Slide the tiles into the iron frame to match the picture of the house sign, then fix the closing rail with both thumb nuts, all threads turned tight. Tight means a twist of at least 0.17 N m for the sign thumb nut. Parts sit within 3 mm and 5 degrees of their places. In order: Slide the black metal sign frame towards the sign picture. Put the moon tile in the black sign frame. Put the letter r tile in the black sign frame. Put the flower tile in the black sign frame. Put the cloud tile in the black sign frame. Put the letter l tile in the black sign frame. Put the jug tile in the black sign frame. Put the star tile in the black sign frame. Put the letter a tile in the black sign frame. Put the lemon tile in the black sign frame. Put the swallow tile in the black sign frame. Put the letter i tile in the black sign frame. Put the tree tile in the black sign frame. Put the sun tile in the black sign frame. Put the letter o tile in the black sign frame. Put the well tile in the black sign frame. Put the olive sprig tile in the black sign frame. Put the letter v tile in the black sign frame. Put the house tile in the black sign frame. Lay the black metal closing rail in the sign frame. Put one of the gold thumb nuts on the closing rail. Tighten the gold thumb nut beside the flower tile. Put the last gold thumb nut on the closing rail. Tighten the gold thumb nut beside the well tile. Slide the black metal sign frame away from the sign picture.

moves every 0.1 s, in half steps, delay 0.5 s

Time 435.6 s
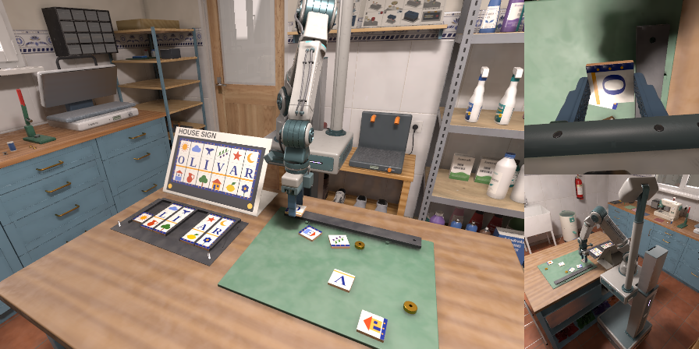C525 R520617428500600500544500590049e539487477

R482500501
R460500503
R422500504
R392500505
R370502506
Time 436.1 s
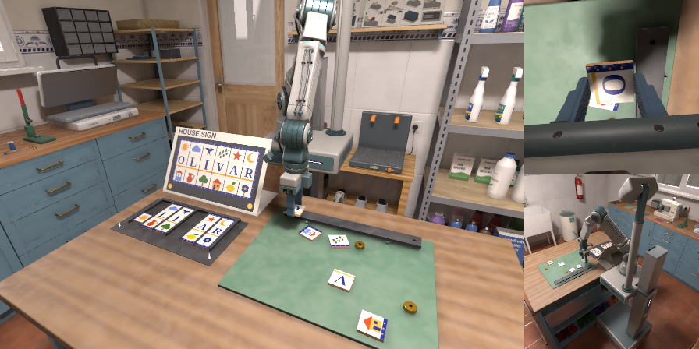C525 R520617428500600500545500589049e538487477

R362502508
R361500507
R362500508
R362502508
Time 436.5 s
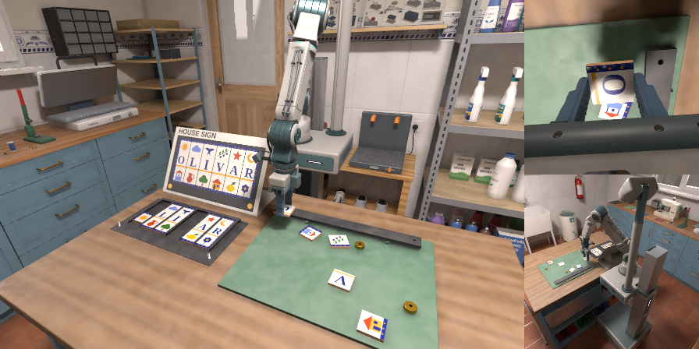C525 R503617429500600500545500589049e530488475

R361502507
R361500507
R361500507
R362500508
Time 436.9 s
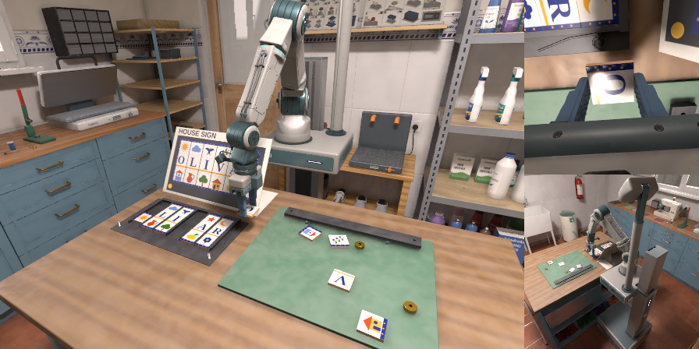C525 R478617430500600500545500589049e514492474

R361502507
R361502507499502502500
R361502507
R362500508
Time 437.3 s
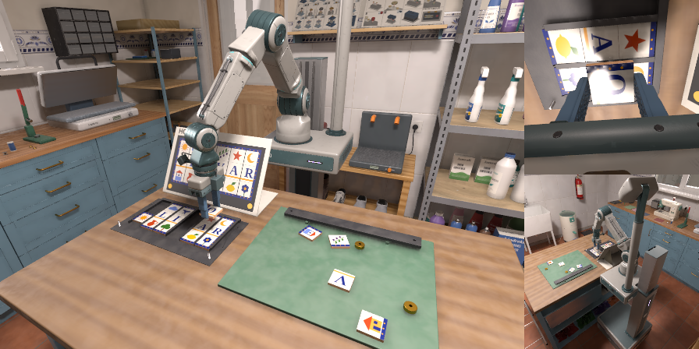C525 R451617431501600500545500589049e499499473

R362502508
R370502506
R380508506
R414522503
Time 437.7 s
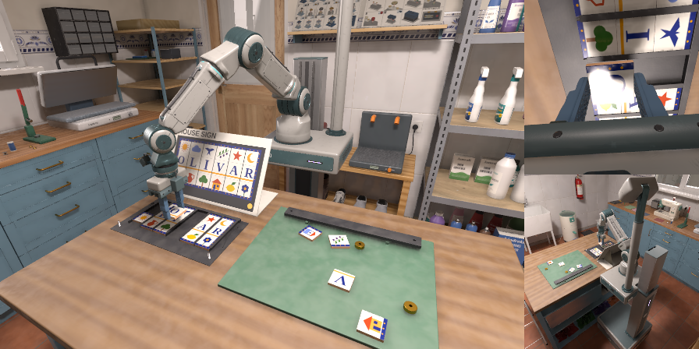C525 R423617432500600500546500589049e483510473

R445538503
R475542498
R492538499
R499528497
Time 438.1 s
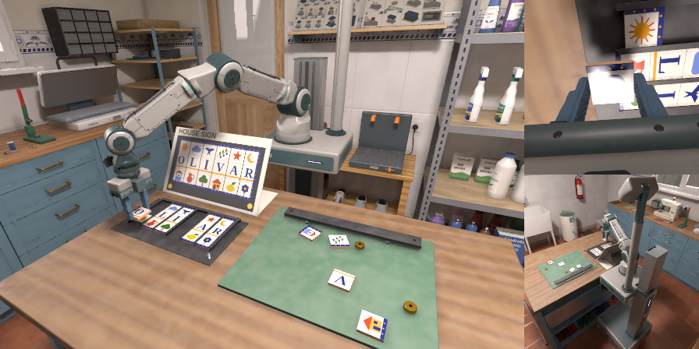C525 R396618433500600500546500589049e466528476

R501516498
R500506500
hold
hold
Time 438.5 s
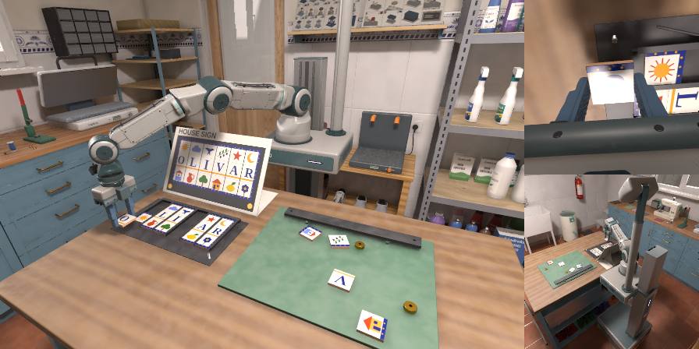C525 R389626433500600500546500589049e460541478

hold
hold
R499510502
R499518502
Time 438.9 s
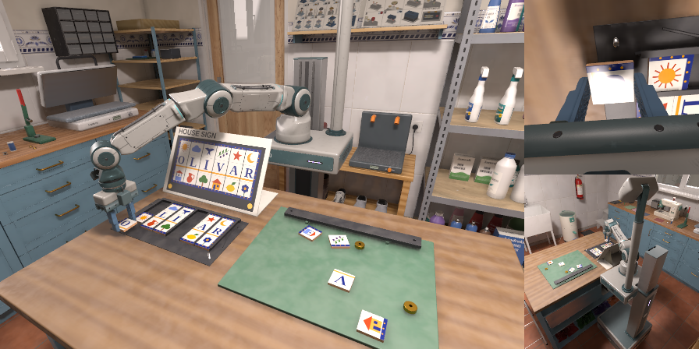C525 R389628433500600500546500589049e460542478

R499526502
R500522500
R505514509
R508506516
R514502528
R520502536
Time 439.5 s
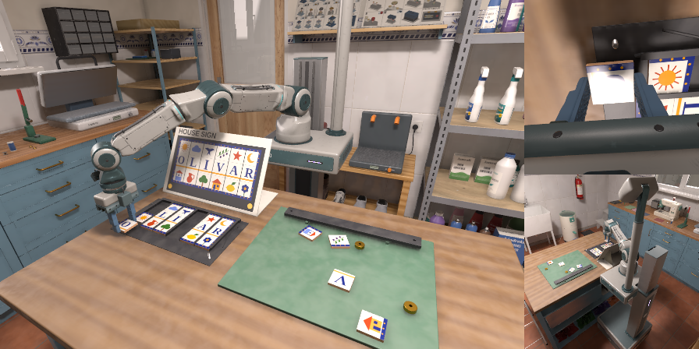C525 R389630433500600500546500589049e459544478

R525502549503500499500
R529502555
R526502552
R520502541500500500500
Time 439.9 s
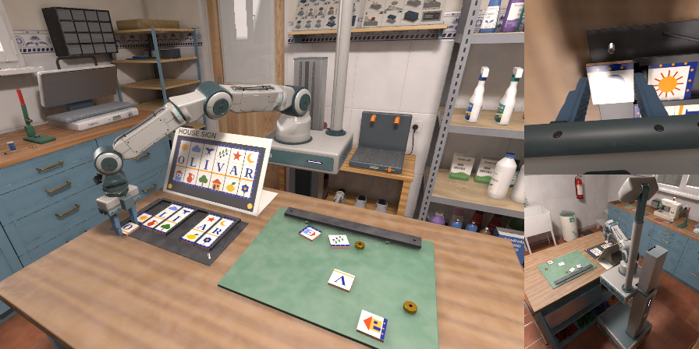C525 R390633435500600499546501589049e460541478

R510502522
hold
hold
hold
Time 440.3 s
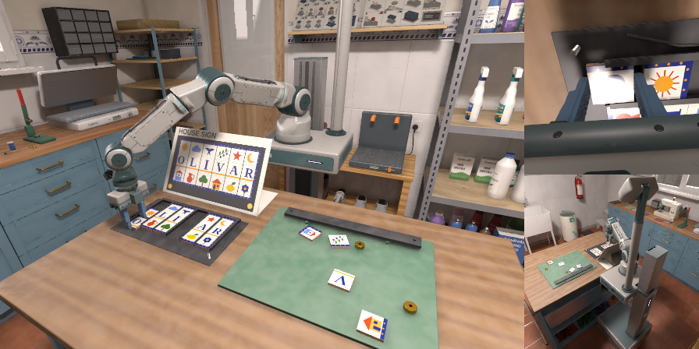C525 R396633445500600500546500589049e463529479

R500500500
hold
hold
hold
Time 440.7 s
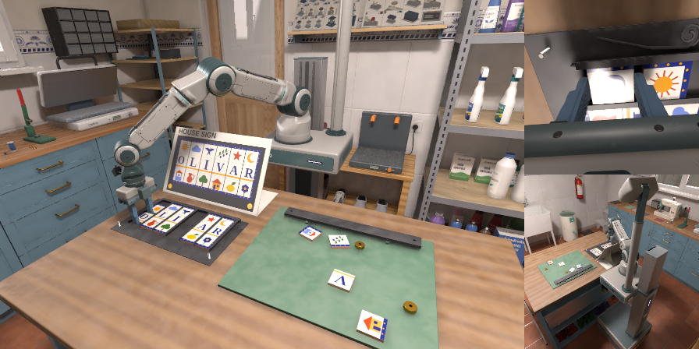C525 R397633448500600500546500589049e463526480

R500500500
hold
hold
hold
hold
R500500500500500500510
R500500500500500500508
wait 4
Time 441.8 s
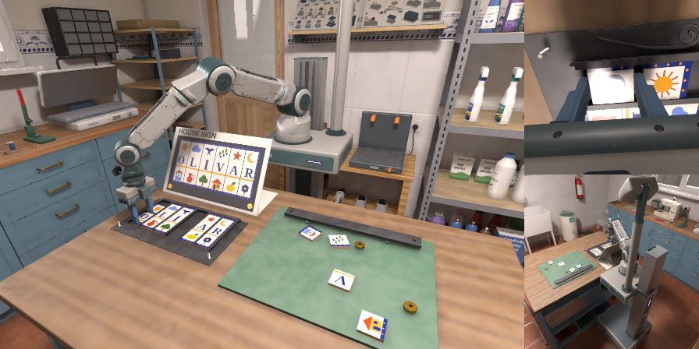C525 R397633448500600500546500589059e463526480

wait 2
R500492500
R498478499
R502456496500498500500
R510434496500496500500
R532432492500492500500
R556448486500486500500
R585474479500478500500
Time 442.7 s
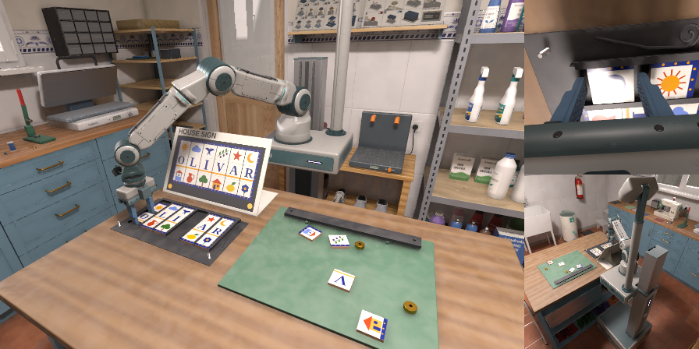C525 R397631448500600500546500589057e464525480

R608490474500470500500
R624496472500466500500
R630498470503466499500
R630500470503466499500
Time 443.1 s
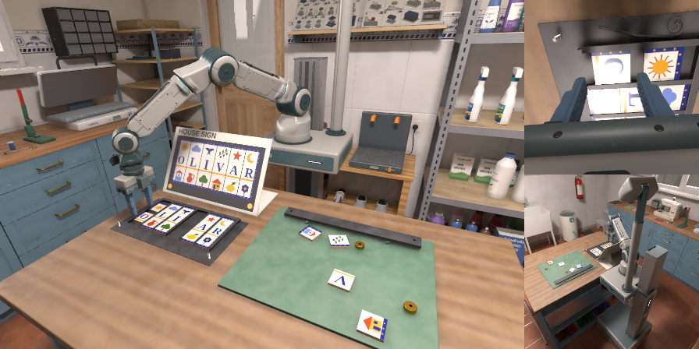C525 R401620447500600500542500591057e470515481

R628500469501466498500
R627500471500466500500
R630500470500466500500
R630500470500466500500
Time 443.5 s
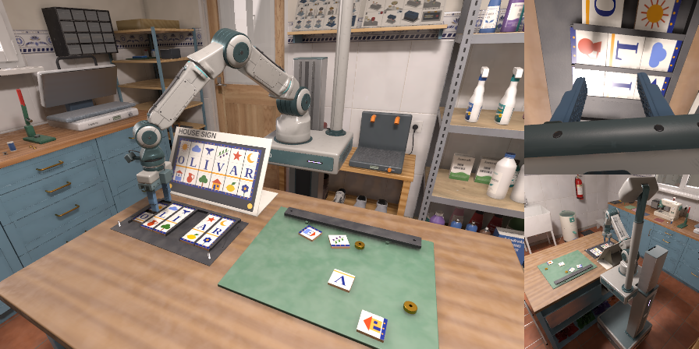C525 R423618442500600500523501597057e482503479

R630498470501464498500
R627500471501464498500
R628500469500466500500
R630500470500466500500
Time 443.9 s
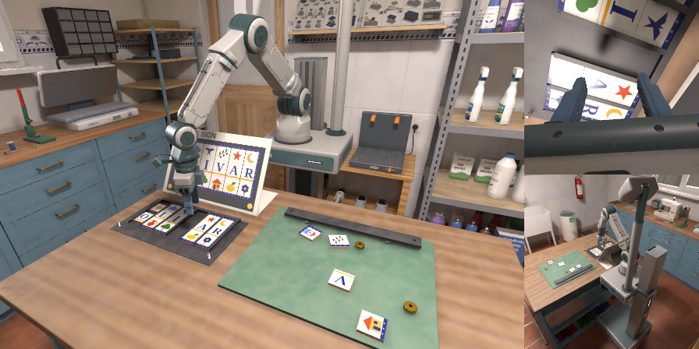C525 R452618436500600500496500600057e495495478

R630498470500466500500
R630500470501466498500
R630500470501466498500
R628500469500466500500
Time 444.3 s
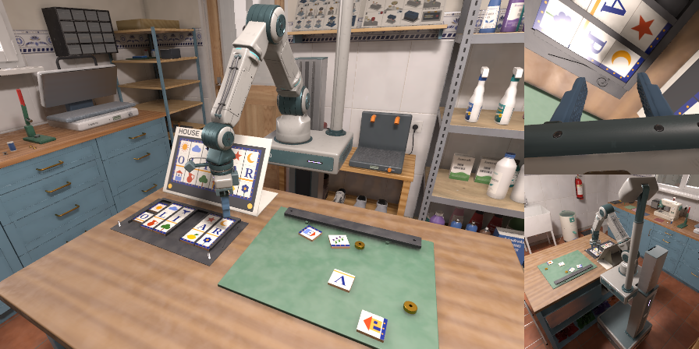C525 R478618430500600500472500596057e507491476

R625500470500466500500
R610506475500470500500
R586514480500476500500
R555524488500484500500
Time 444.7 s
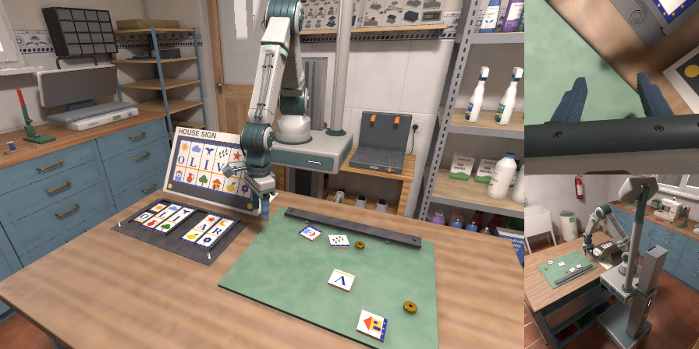C525 R501618425500600500453500588057e520489475

R527528492
R510526498
R502518501
R502510501
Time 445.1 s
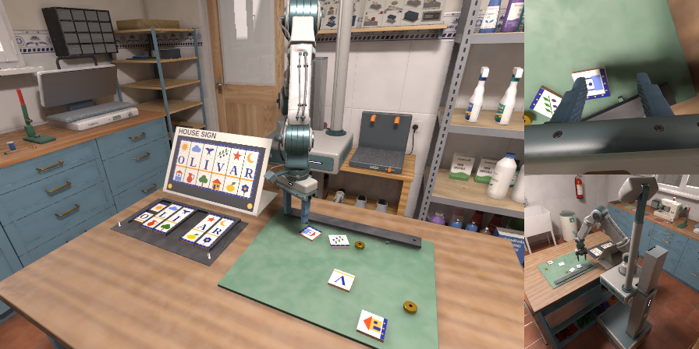C525 R526619420499600500433499574057e531491472

R500504500
hold
hold
hold
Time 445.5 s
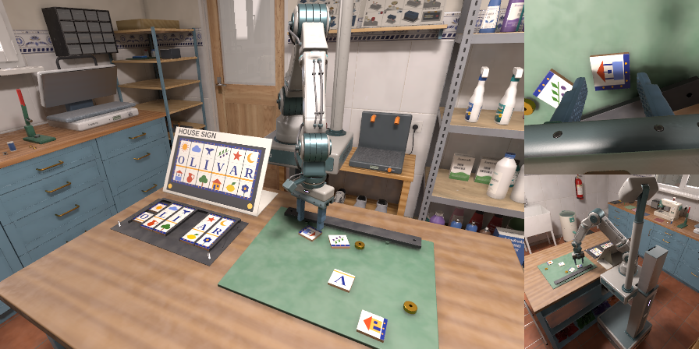C525 R530624419499600500430499572057e533494469

R500508500
R500516500
R500524500500498500500
R500524500
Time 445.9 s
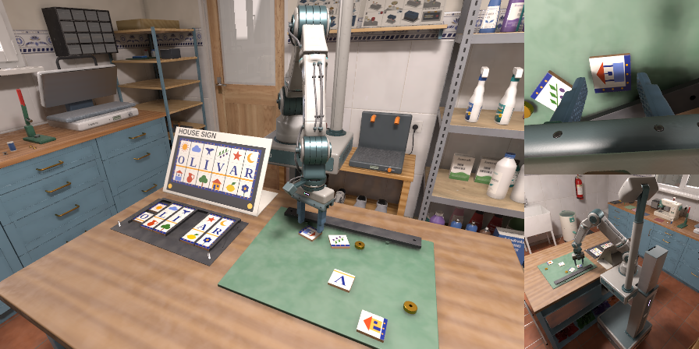C525 R530624419500600500431499572057e533494469

R499522502
R499520502
R500512500
hold
R500500500
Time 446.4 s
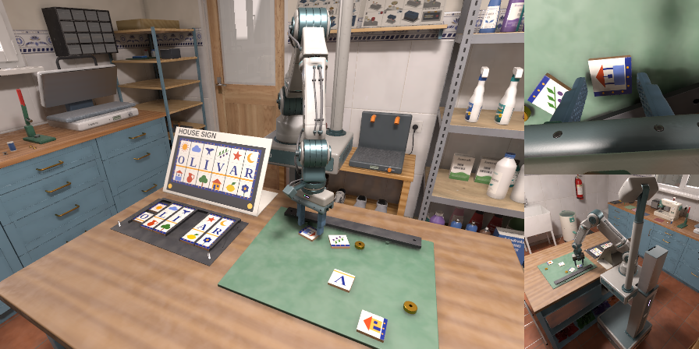C525 R530628419500600500430499571057e533497467

hold
hold
R500500500501500498460
R500500500500500500460
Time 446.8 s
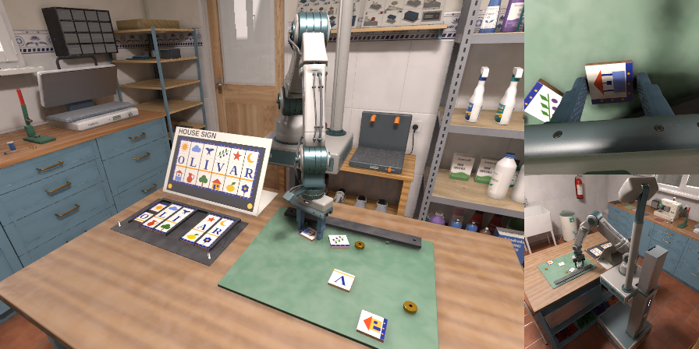C525 R530631419500600500430499571057e533498466

R500500500500500500490
R500500500500500500490
R500500500500500500490
hold
hold
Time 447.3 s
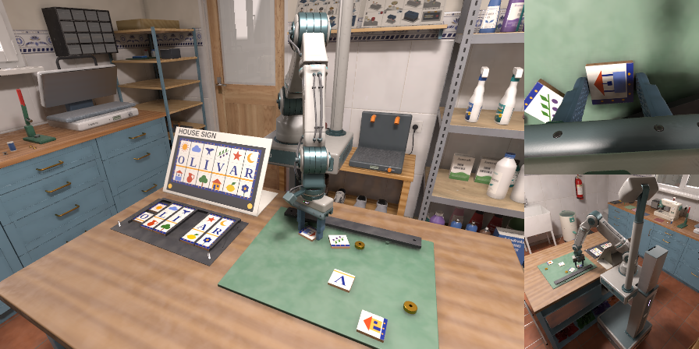C525 R530631419500600501430500571049e532499465

hold
R499490502
R499474502
R491452501498498499500
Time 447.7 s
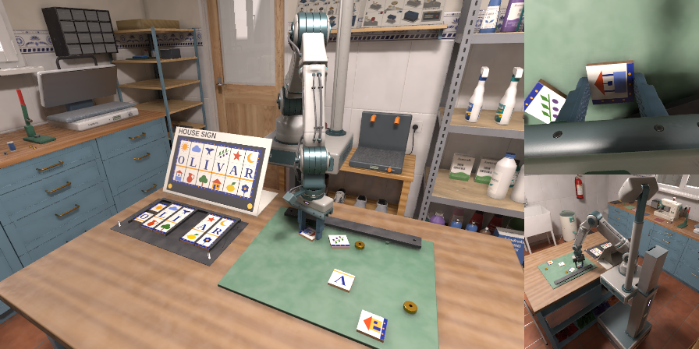C525 R530631419500600500430500571049e533499465

R480436502500492500500
R453440504500482500500
R425460508500470500500
R393484512500460500500
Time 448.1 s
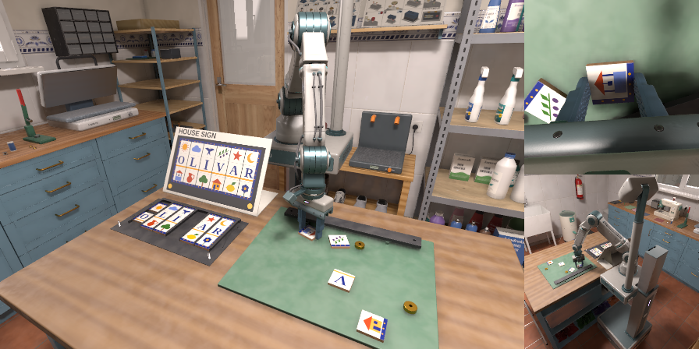C525 R530629419500600500430500571049e533497467

R373496514501454498500
R363500517500450500500
R361500516500446500500
R361498516499446502500
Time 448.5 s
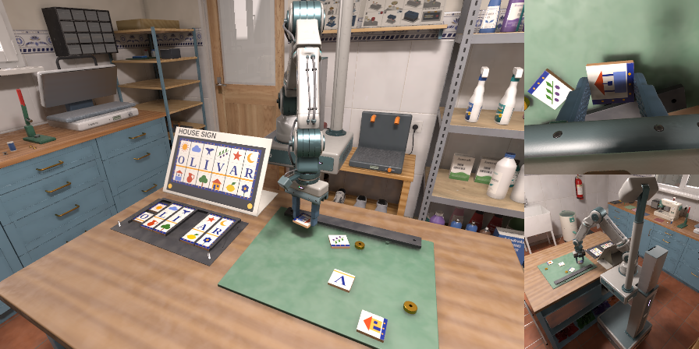C525 R522618420500600500422500563049e527490473

R361498516500446500500
R360500518500446500500
R360502518499446502500
R361500516499448502500
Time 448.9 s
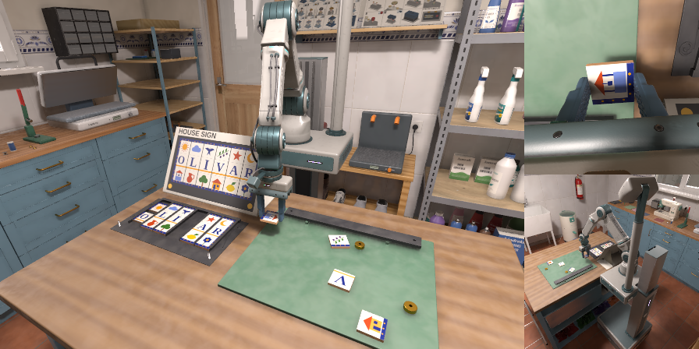C525 R495618422500600500405500533049e508491476

R361500516499448502500
R359500515500446500500
R361500516500446500500
R361500516499446502500
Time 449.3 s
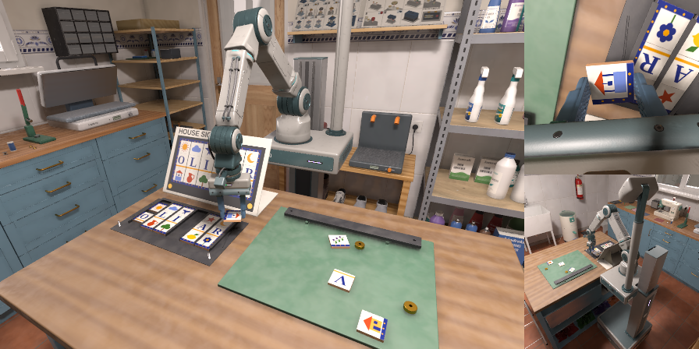C525 R467618425500600500400500495049e489495481

R361500516499446502500
R360500518499446502500
R361500516499446502500
R368500516499448502500
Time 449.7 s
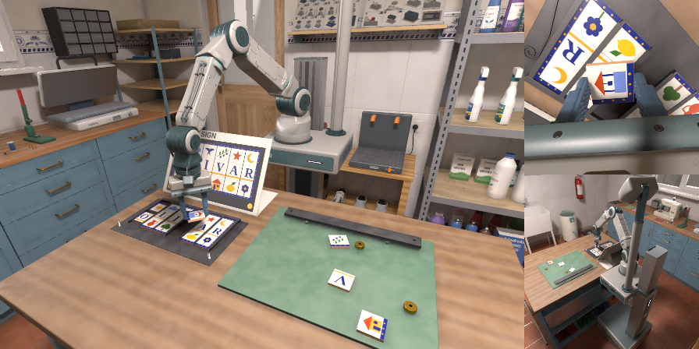C525 R436618428500600501411501455049e472504487

R377502514499452502500
R400512510500462500500
R432530508499474502500
R462540504499486502500
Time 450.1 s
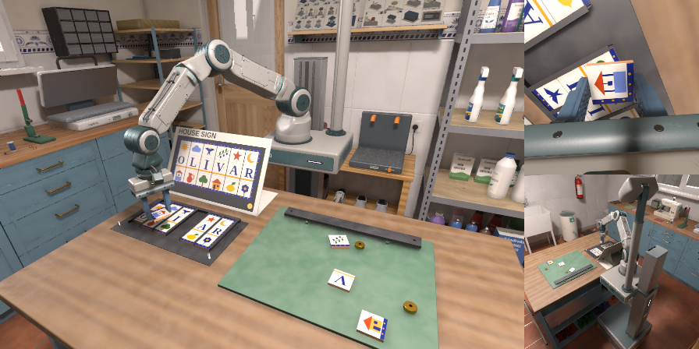C525 R408618431500600500433500425049e458518492

R485540500499494502500
R496532498
R501522498
R500512500
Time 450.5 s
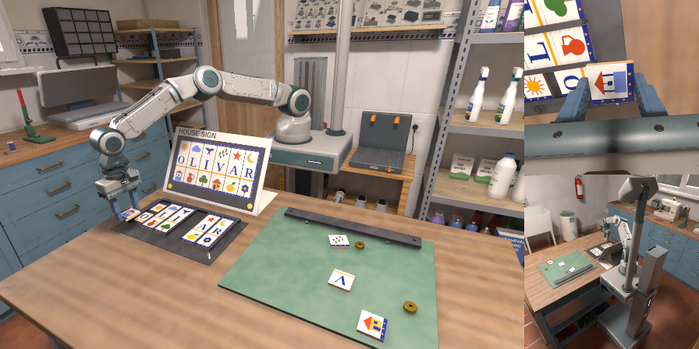C525 R390622433500600500453500412049e451537492

hold
hold
hold
R500508500
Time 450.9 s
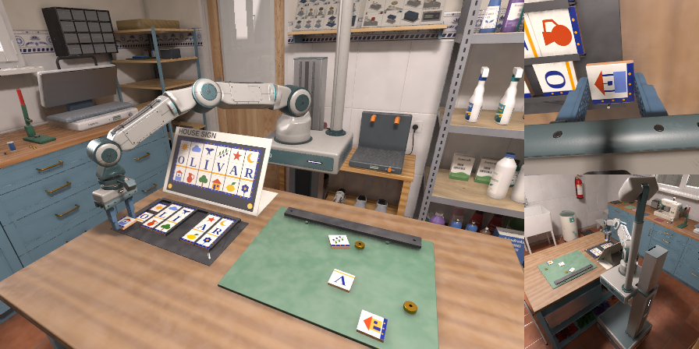C525 R389627433500600500454500411049e450543491

R500518500
R501524498501498498500
R502524501
R506516507
R508506516
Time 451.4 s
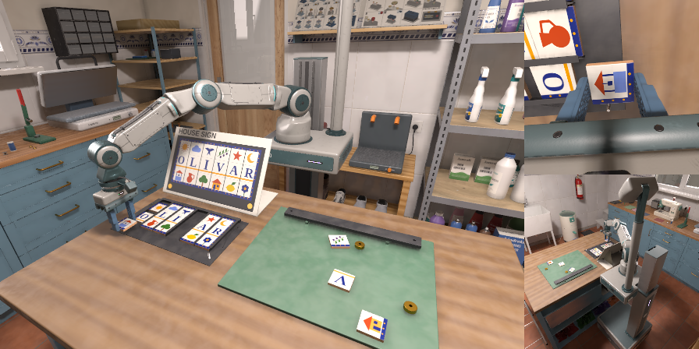C525 R389628433500600500454500411049e450544491

R514500528
R517500533
R518500534
R516500530
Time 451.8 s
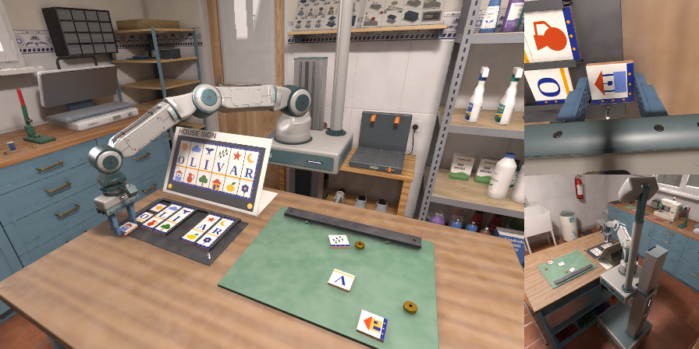C525 R389633433500600500455501411049e450546490

R509500519
hold
hold
hold
